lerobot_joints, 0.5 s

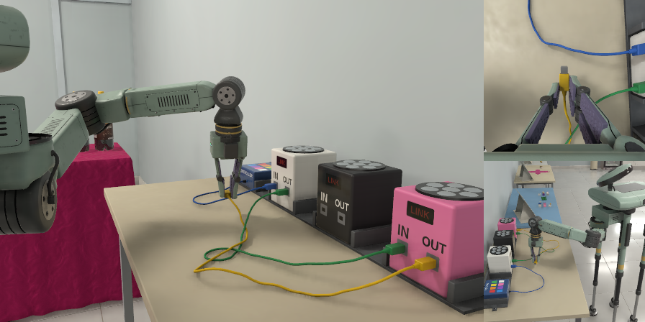R joints -52 108 79 104 79 99 -110, 720 10 72, 10 15 -98, 83 -56 0, 16. Torso joints 527. Base. Camera 8 -753 340, 70 69 -18, 71 -71 0
{"j1.pos": -52.0, "j2.pos": 108.2, "j3.pos": 78.9, "j4.pos": 104.0, "j5.pos": 79.4, "j6.pos": 99.3, "j7.pos": -109.6, "grip.pos": 13, "t1.pos": 526.9, "forward.pos": 0.0, "left.pos": 0.0, "turn_left.pos": 0.0}

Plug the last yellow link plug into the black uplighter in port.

{"j1.pos": -46.8, "j2.pos": 109.2, "j3.pos": 72.0, "j4.pos": 108.2, "j5.pos": 78.8, "j6.pos": 98.7, "j7.pos": -84.0, "grip.pos": 0, "t1.pos": 526.9, "forward.pos": 0.0, "left.pos": 0.0, "turn_left.pos": 0.0}
